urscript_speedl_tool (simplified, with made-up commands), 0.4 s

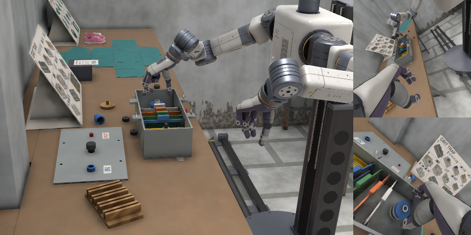R -58 629 1668, -3 100 3, -99 -2 -16, 67, tips 15 -1 126, 18 96 127, 5 65 117, -10 40 66, -21 39 59. L 221 532 1100, -1 100 0, 43 0 -90, 35, tips 15 -22 125, 24 -71 125, 6 -72 126, -10 -40 66, -21 -39 59. Base. Camera 752, 1 40 92, 100 -3 0

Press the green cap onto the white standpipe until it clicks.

right: speedl(in_tool([0.000, 0.000, 0.000, 0.00, 0.00, 0.00]), a=5)
right: rq_move(0)
right: set_thumb([0.000, -0.003, 0.000])
right: set_index([0.005, 0.005, -0.002])
right: set_middle([0.003, 0.018, -0.002])
right: set_ring([0.000, 0.000, 0.000])
right: set_little([0.000, 0.000, 0.000])
left: speedl(in_tool([0.000, 0.000, 0.000, 0.00, 0.00, 0.00]), a=5)
left: rq_move(163)
left: set_thumb([0.000, 0.000, 0.000])
left: set_index([0.000, 0.000, 0.000])
left: set_middle([0.000, 0.000, 0.000])
left: set_ring([0.000, 0.000, 0.000])
left: set_little([0.000, 0.000, 0.000])
set_base([0.000, 0.000, 0.000])
